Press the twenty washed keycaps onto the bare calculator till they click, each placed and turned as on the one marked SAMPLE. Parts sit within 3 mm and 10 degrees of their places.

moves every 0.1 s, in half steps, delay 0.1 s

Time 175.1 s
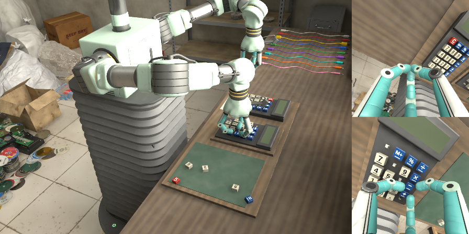C535 R541675470500600500453500412026t500479632i518510633m482511633e488594426 L569658555500600500555500416000t500508646i507497646m493497647e552604623

R437500427
R424502412e429492436
R419502405501498502500
R416502405
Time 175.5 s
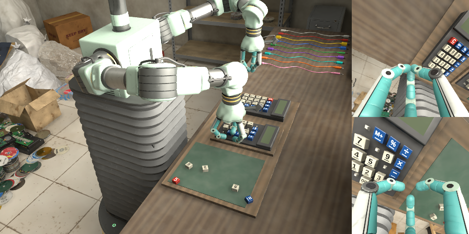C535 R532675458501600500454500411026t500479632i518510633m482511633e477593416 L569658555500600500555500416000t500508646i507497647m493497647e552604623

R417502406
R416506405500498500500
R416508405
R429510420
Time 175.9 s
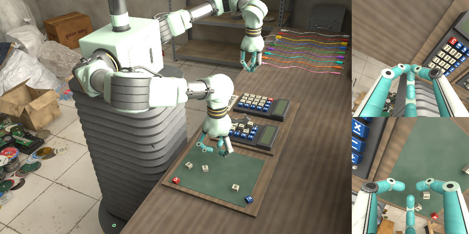C535 R519676443500600500455500411026t500479632i518510633m482511633e460593405 L569658555500600500555500416000t500508646i507497647m493497647e552604623

R453508451
hold
hold
hold
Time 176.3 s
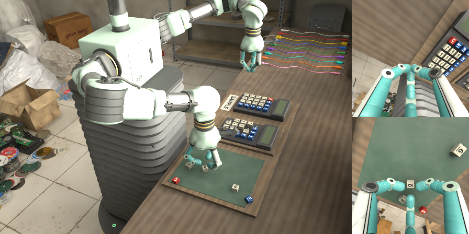C535 R511678434500600500455500411026t500479632i518510633m482511633e453594402 L569658555500600501555500416000t500508646i507497647m493497647e552604623

hold
R498498501
hold
hold
Lt500497498
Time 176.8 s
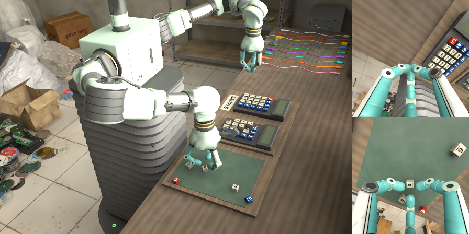C535 R511678435500600500455500411026t500479632i518510633m482511633e454594402 L569658555500600501555500416000t500509646i506497647m493497647e552604623

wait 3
R498510501500498500500 Lm504502498
R498520501
R498528501
R498526501t500504500i496498500m504498500
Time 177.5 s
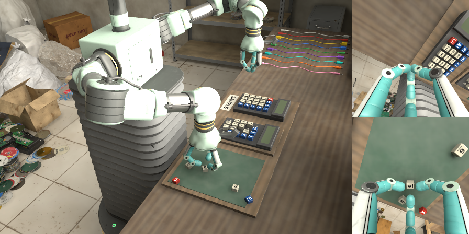C535 R511680435500600500456500410026t500479632i518510633m482511633e454595402 L569658555500600501555500416000t500509646i506497647m493497647e552604623

Rt500505500m505497500
Ri495497500
Rt500504501i495497500m505497500
Rt500501501i495497500m502499500
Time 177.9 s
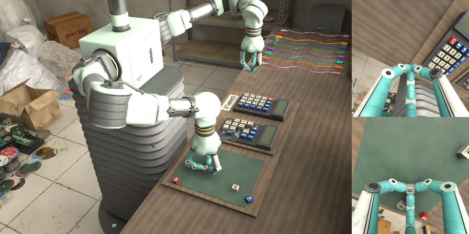C535 R512683435500600500456500410018t500483632i515508633m486508633e455597402 L569658555500600501555500416000t500509646i506497647m493497647e552604623

Rt500500499i497499498m503498498
Rt500502497i495497496m505497496
R497502499
R497498499m504498497 Lm505503498
